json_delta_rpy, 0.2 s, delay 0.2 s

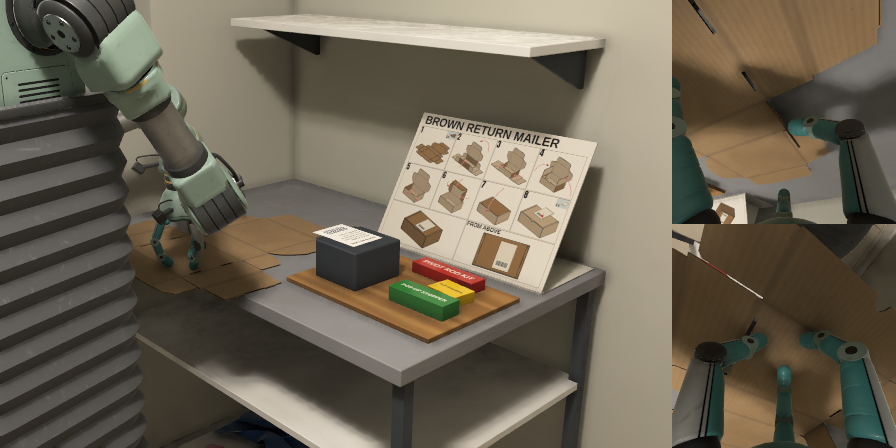R 409 -25 17, 0 0 -100, 26 96 0, 43, tips 0 -30 146, 26 14 146, -26 15 146. L 583 108 55, 11 -14 -98, 27 96 -10, 140, tips 0 14 137, 95 -55 130, -95 -55 130. Base. Camera -724 -1074 592, 81 50 -31, 52 -85 1

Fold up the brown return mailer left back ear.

{"right": {"position": {"x": 0.1, "y": -0.3, "z": 0.0}, "grip": 0.33}, "left": {"position": {"x": -4.7, "y": -19.2, "z": -5.0}, "rotation": {"roll": -2.3, "pitch": 0.8, "yaw": -0.4}, "grip": 1.00, "thumb": {"thumb_x": 0.0, "thumb_y": 1.8, "thumb_z": 4.3}}}
